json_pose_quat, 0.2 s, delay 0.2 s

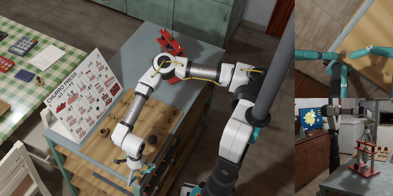R 357 216 22, -1 0 -100, 14 -99 0, 27, tips 0 -20 167, 18 10 168, -17 10 167. Base. Camera -22 767 1461, 31 -54 -78, -87 -50 0
{"arm": {"position": [0.357, 0.216, 0.022], "rotation": [0.000, 0.998, 0.068, -0.004], "gripper": 0.027, "thumb": [0.000, -0.020, 0.167], "index": [0.018, 0.010, 0.168], "middle": [-0.017, 0.010, 0.167]}, "base": [0.000, 0.000, 0.000]}

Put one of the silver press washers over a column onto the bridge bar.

{"arm": {"position": [0.358, 0.215, 0.017], "rotation": [-0.002, 0.998, 0.068, 0.000], "gripper": 0.023, "thumb": [0.000, -0.018, 0.167], "index": [0.015, 0.009, 0.167], "middle": [-0.016, 0.010, 0.167]}}
